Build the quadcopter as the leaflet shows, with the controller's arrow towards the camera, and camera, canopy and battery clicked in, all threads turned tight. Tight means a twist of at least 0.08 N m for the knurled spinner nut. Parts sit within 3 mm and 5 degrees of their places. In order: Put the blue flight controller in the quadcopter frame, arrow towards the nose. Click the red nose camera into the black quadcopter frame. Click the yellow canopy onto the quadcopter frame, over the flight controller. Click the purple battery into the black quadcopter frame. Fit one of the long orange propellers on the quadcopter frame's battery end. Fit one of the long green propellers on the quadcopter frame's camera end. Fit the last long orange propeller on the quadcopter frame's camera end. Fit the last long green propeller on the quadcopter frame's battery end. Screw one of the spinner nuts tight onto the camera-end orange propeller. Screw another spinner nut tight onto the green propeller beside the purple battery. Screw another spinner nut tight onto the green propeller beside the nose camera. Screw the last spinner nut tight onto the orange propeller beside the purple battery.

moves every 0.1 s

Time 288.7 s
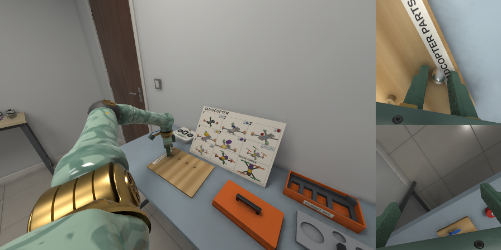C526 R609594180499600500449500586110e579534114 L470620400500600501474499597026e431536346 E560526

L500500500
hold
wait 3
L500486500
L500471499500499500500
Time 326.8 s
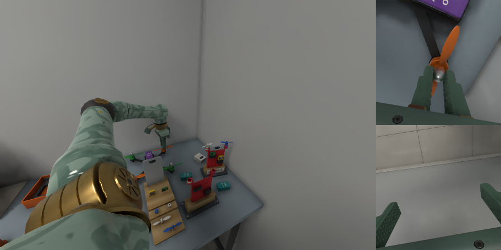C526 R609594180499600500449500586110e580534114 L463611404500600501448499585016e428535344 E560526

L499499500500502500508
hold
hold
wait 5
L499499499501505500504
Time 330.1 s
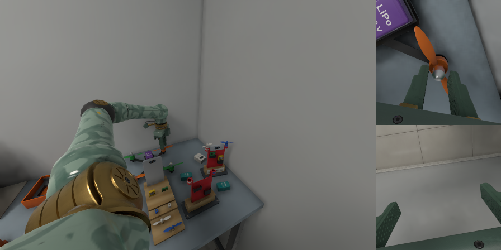C526 R609594180499600500449500586110e580534114 L462611404500600501523499597027e428536343 E560526

hold
L499497500
L500488500
L500476499
L500466498
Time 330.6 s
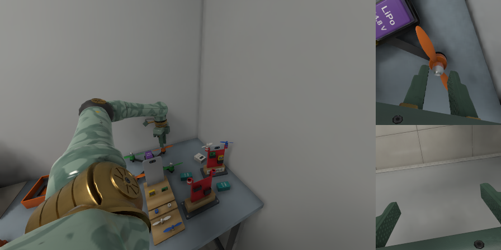C526 R609594180499600500449500586110e580534114 L462606404500600501523499597027e427534343 E560526

L500461497500500500514e494490494
L501459491
L502460483500500500518
L504461476
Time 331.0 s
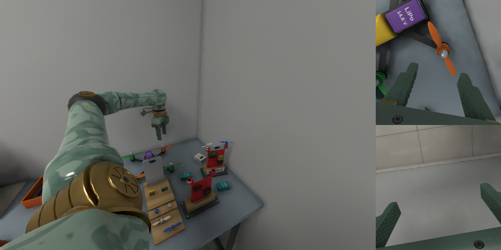C526 R609594180499600500449500586110e580534114 L463589400500600501523499597059e424527339 E560526

L504464472500500500511
L504470474
L503478480499500500500
L502488489
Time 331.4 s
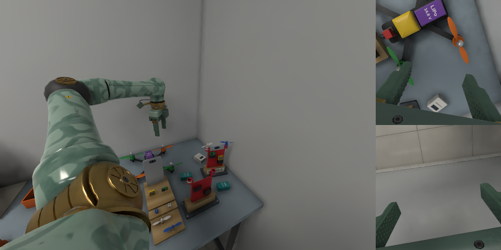C526 R609594180500600500449500586110e580534114 L465576390500600502523498597070e420518333 E560526

L500496496
hold
hold
hold
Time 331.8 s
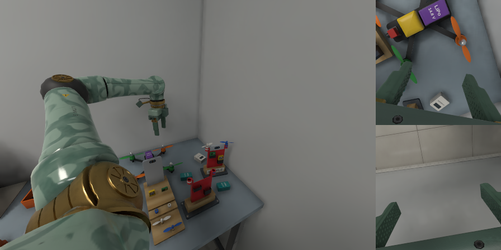C526 R609594180499600500449500586110e580534114 L465575389500600501523499597070e420517332 E560526

hold
hold
hold
hold
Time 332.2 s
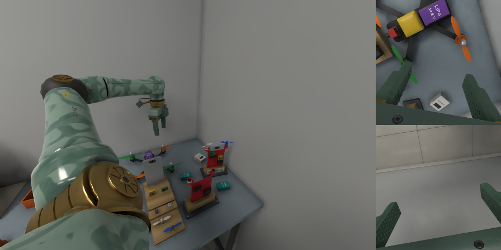C526 R609594180499600500449500586110e580534114 L465576389500600501523499597070e420517332 E560526

hold
hold
hold
hold
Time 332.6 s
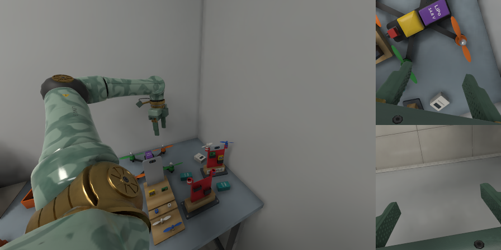C526 R609594180499600500449500586110e580534114 L465576389500600501523499597070e420517332 E560526

done
